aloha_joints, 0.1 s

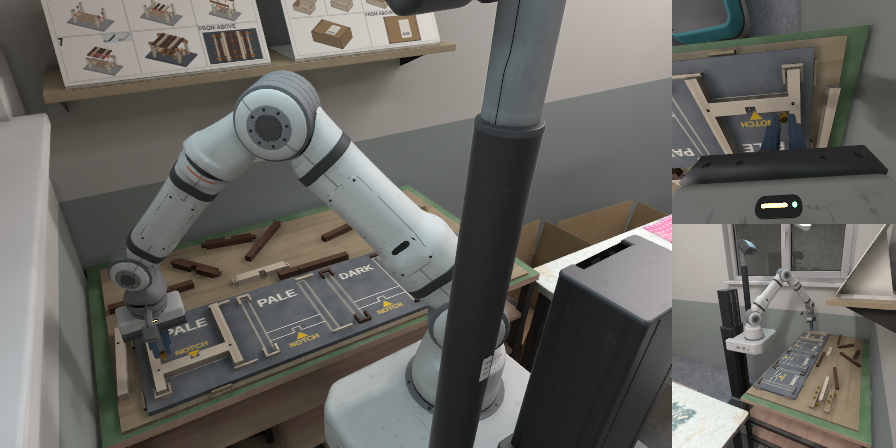R joints -51 37 103 -10 36 62, 429 412 80, 12 -1 -99, 6 100 -1, 11. Torso joints 498. Base. Camera -311 446 751, 74 -43 -51, -51 -86 -1
[-0.882, 0.652, 1.800, -0.177, 0.630, 1.085, 0.10, 0.498, 0.000, 0.000, 0.000]

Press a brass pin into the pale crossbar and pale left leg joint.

[-0.905, 0.677, 1.771, -0.173, 0.632, 1.103, 0.00, 0.498, 0.000, 0.000, 0.000]
